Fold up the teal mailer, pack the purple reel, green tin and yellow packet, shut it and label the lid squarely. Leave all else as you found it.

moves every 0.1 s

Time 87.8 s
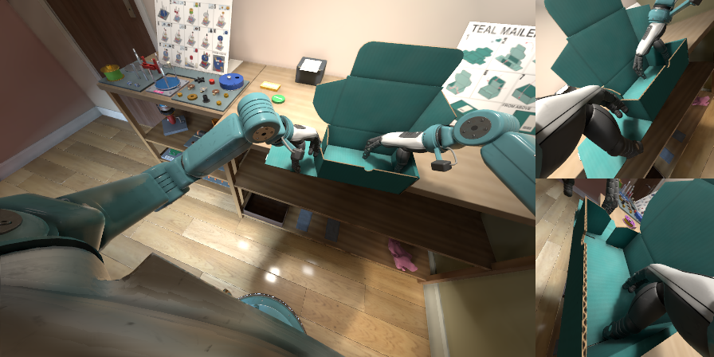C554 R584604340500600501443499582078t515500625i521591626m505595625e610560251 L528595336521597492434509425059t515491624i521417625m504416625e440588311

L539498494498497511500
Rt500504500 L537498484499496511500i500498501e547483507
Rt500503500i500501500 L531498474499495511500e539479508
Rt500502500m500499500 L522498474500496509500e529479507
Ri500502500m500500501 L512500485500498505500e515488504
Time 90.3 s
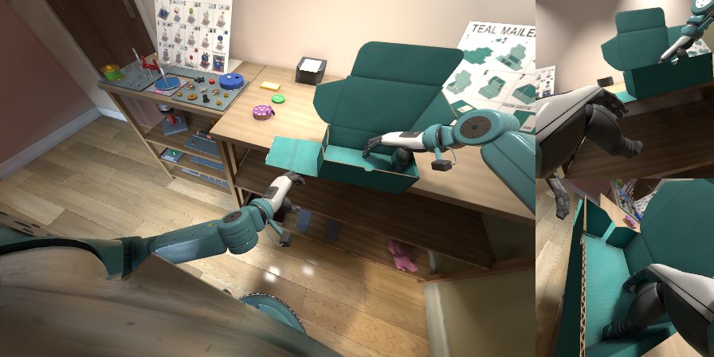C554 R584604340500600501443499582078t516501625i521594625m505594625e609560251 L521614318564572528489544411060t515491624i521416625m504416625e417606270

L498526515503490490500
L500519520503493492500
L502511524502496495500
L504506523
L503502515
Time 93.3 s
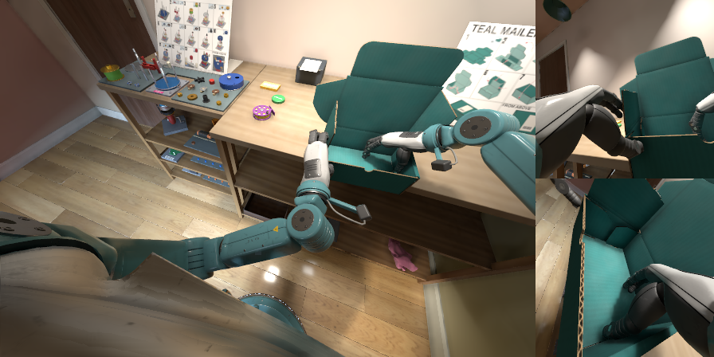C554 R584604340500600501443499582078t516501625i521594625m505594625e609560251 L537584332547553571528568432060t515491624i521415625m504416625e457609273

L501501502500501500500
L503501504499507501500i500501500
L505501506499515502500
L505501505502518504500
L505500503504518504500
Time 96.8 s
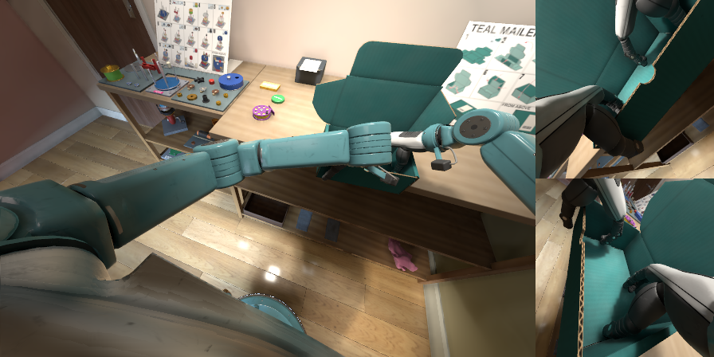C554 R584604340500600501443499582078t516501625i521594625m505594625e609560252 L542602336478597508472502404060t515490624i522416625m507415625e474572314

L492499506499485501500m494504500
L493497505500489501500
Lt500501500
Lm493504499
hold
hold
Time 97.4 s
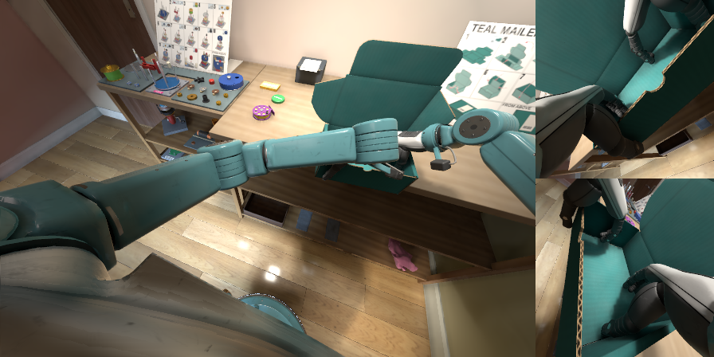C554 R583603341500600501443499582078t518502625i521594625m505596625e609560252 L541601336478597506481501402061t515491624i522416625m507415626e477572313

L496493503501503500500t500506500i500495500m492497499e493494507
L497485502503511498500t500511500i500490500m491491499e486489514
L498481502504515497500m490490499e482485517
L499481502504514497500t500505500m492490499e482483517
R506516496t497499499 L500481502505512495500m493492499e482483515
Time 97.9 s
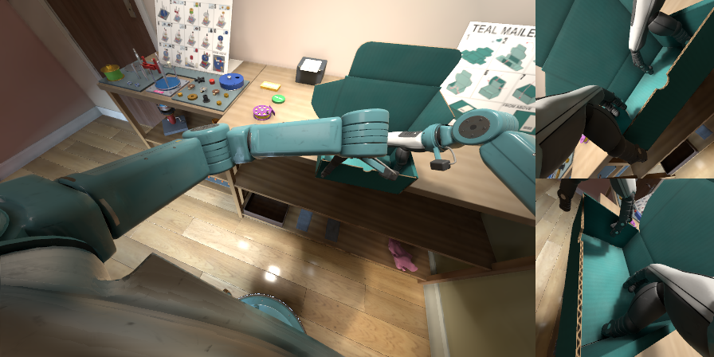C554 R584604340500600501443500582078t518502625i521594625m505595625e609560252 L542593336485598515460508409081t515502624i522406625m499406625e471566319

L500483501506508493500t500499500m497494499e483490511
L499485501507503490500m499497500
Rt497499500 L498487501508498487500m501499500
L497492502505494486500m503502501
L497496503500492487500m505503501
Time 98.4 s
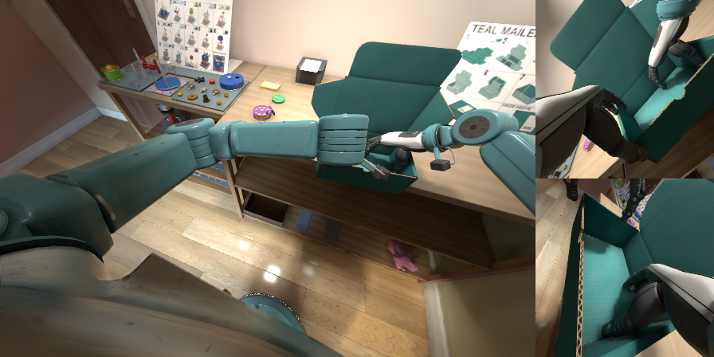C554 R584604340500600501443500582078t518502625i521594625m505596625e609560252 L541586337505596526465526410081t515501624i522406625m498403625e463566322

L498501504495494494500m506503501
L501505504493497500500m505502500
Rt497499499i500499500 L503509503494499502500
Rm499498500 L502511502m501501500
L501514501
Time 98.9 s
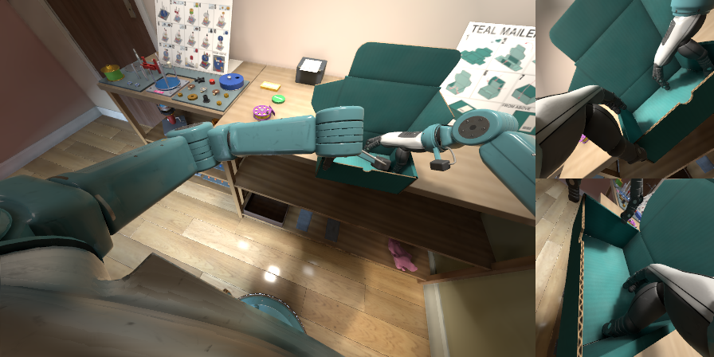C554 R584604341501600501443500582077t518502625i521593625m504596625e610560252 L541587338507598520470521407080t515501624i522406625m504404624e462568321

L501517501
L501517501m501502502
Rt498498500
Lm501503503
Lm501504504
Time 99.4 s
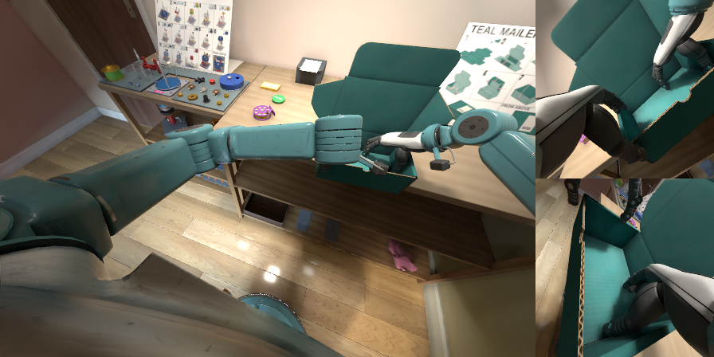C554 R584604341501600500443500582076t517503625i521593625m504596625e609560252 L541588338508597523470524408081t515501624i522406625m504404623e462569321

Ri500501500 L501512502
L501502502495501502500m501504504
L499491502495503501500m501504503e498491505
L495480503497508500500m501504502e488487509
L489473505499513498500m500501500
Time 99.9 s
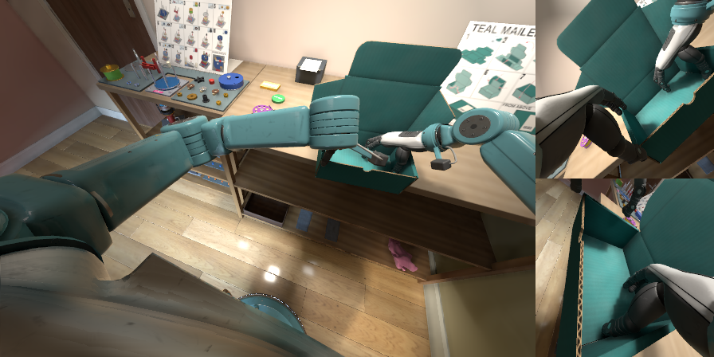C554 R584603340501600500443500582077t518503625i521594625m504596624e609560252 L538581338509598520463522410079t515501624i522406625m505408627e460565323

L482478516500515497500m499499498
L477487528502517496500m499498498
L472495535503517496500
L470499536504517496500
L470500534505517495500e441495493
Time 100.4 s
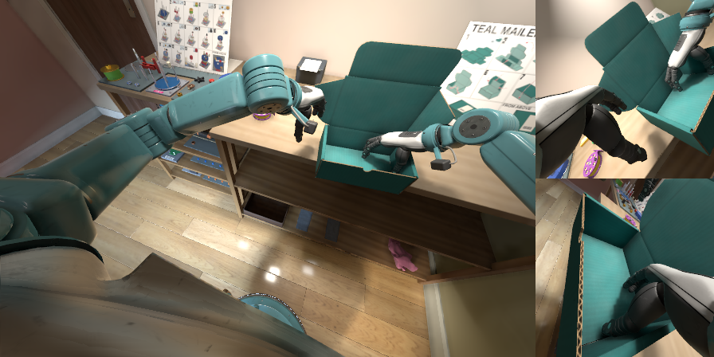C554 R584604340501600500443500582077t518503625i521594625m504596625e609560252 L525576352522595521439530426080t515501624i522406625m504406625e434564325

L471500532505517495500
L475499532505517495500
L483499533505517495500
L497498532505517496500
L510497528505515496500
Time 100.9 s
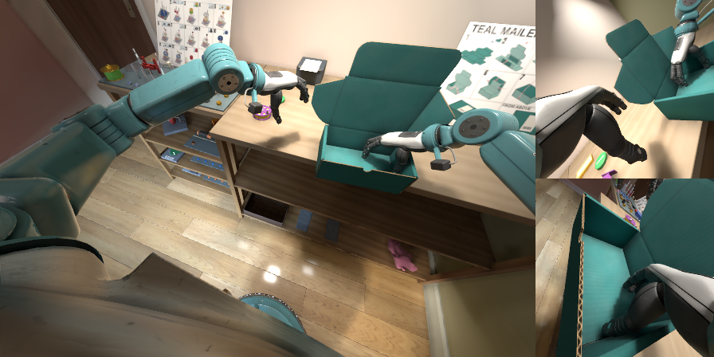C554 R584604340501600500443500582077t518503625i521594625m504596625e609560252 L516575367535592520424540449080t515501624i522406625m504406625e416559321

L518497513504509497500
L519499496503501498500
L514501479502492500500
L510502468500485500500
L512502465500483500500
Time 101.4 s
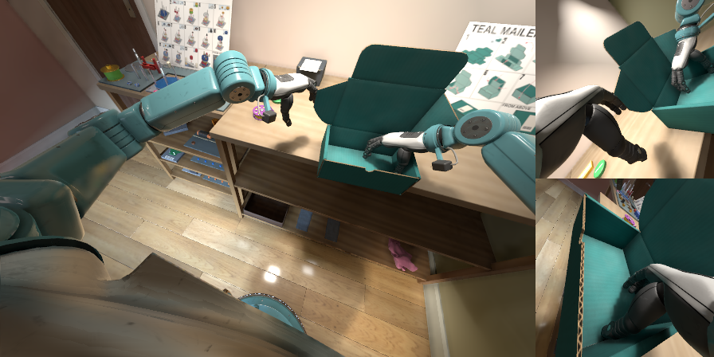C554 R585604340500600501444500583080t517499625i521594625m503593624e610560251 L523574362536589527429545446079t515501624i520407625m504406625e420563322

L515501467500483500500i501499500
L521501470500484501500
L525500473500486501500
Ri500499500 L529500478500491501500
Rt499504500 L531501485e537501503
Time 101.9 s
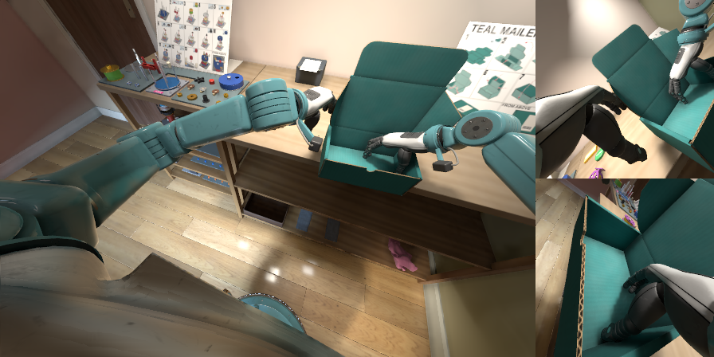C554 R585604340500600501443499582082t516497624i521594625m503593624e610560251 L532573349530589534443545432080t515501624i521406626m504406625e436570322

L532501494500502501500i501499500
L530501500500506500500
L519501502500505500500
L508502502i502498499
hold
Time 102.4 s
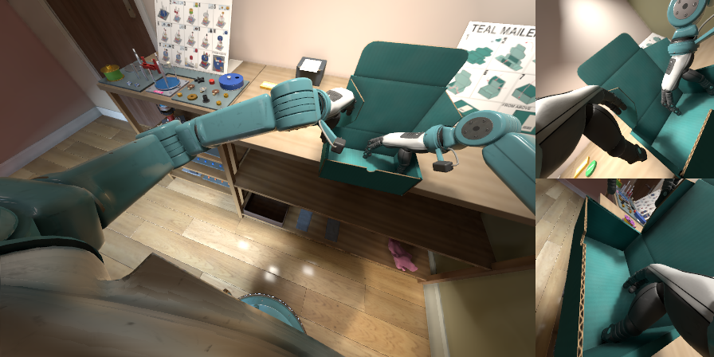C554 R585604340500600501443499582082t516496624i521594625m503593624e610560251 L543573348531589533440545434079t515501624i521407625m504406625e446569323

L501502501i502497499
Li501497500
Rt500504501
hold
L500501502i500498500
L486501505
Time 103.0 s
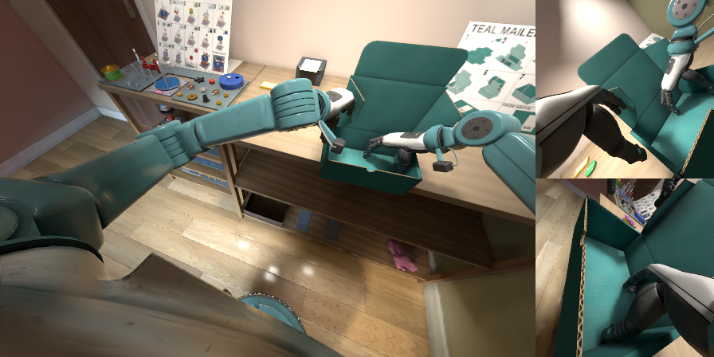C554 R585604340500600501443499582083t516496624i521594625m504593624e610560251 L543574348531589533439545435080t515501624i522405625m504406625e445569323

L468501509
R497509498501506501500 L457499513497499503500
R491502499503513502500e509501488 L455496516493499506500i499500500e461483503
R486495500505517503500 L454492516490498509500i499501500e465476504
R484488501506518504500t504504501i500501500 L453489513489496510500i499502500
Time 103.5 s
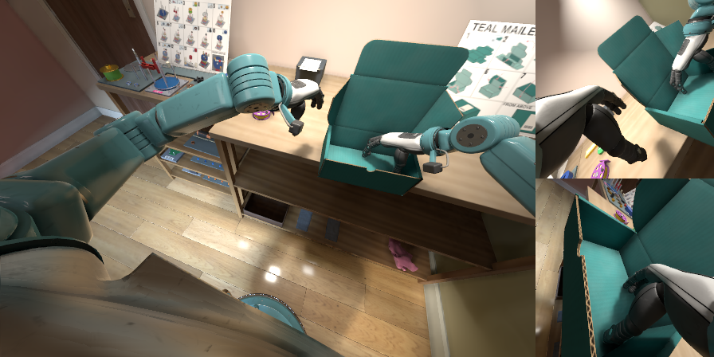C554 R582603340499600503453497588082t512496624i521594625m504594625e612560248 L524572352526593528438538431081t515501624i521404625m504406625e426563323

R485487501507518503500t502502500 L468492507492497508500
R488491501507518502500 L487497502i500501500
R489497502507517502500
R490499502507517501500
R490500502507518501500t500499500
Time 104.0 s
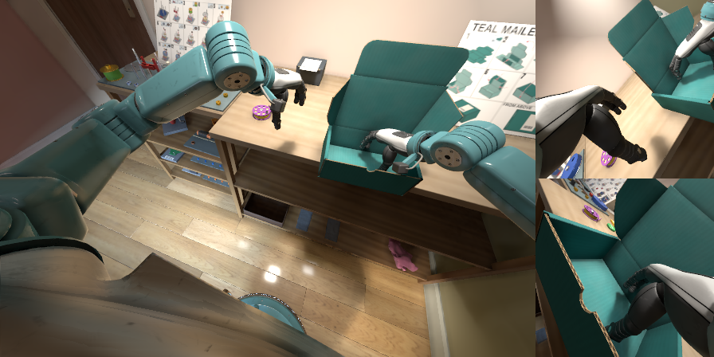C554 R575599341499599517487483598079t515500624i521594625m504594625e612563245 L513570355517597520437526426080t515501624i521406625m504406625e422559324

R490500503507518501500
R490501505507517500500
R492501506506517500500
R497500514505514500500m500501500
R503500523503511500500
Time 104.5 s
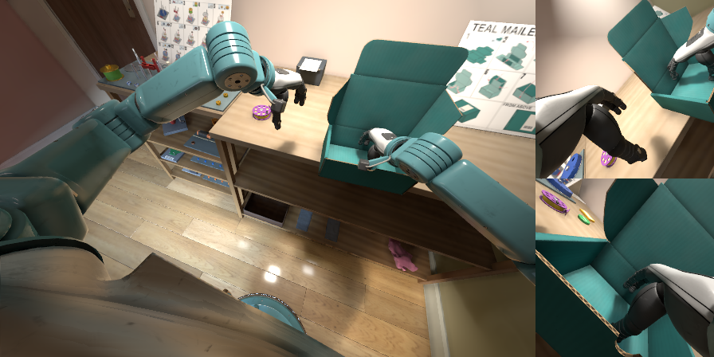C554 R571599345505596528517472594080t515499624i521594625m504594625e606570248 L513570355517597520437526426080t515501624i521406625m504406625e423559324

R508501530501508500500
R511501534500507500500e483492523
R513500536500506500500e482489524
R513500536501506500500e480490524
R512500536501506500500
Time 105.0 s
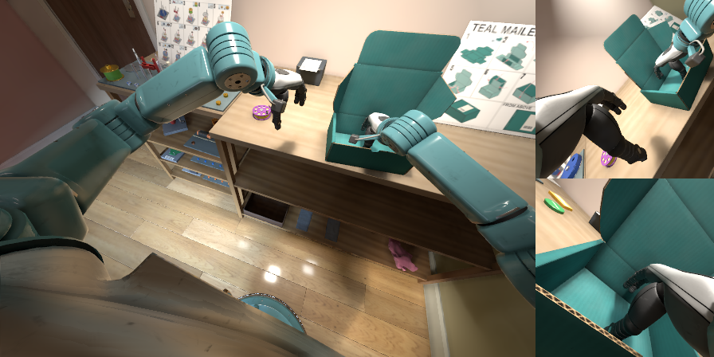C554 R577599363508596528529471591080t515499624i521594625m504594625e596566260 L513570355517597520437526426080t515501624i521406625m504406625e423559324

R512500535500505500500
R508500524500504499500
R503500510
R501500502501500500500
hold
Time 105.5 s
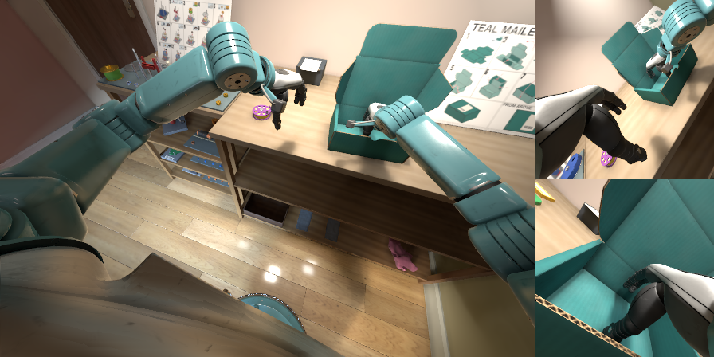C554 R580598373510596527534471589080t515499624i521594625m504594625e588563267 L513570355517597520437526426080t515501624i521406625m504406625e423559324

hold
hold
hold
R500501499
R499500498 L499500499
hold
